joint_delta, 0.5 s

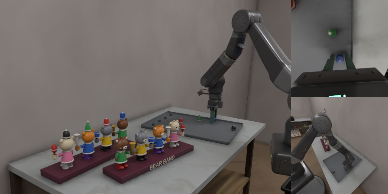R joints 33 53 85 0 43 -26, 459 -339 19, 0 0 -100, -12 -99 0, 34. Torso joints 441. Base. Camera 254 1192 458, 37 -91 -21, -93 -38 2

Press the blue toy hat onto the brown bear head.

R499495500500507501483 B500500500
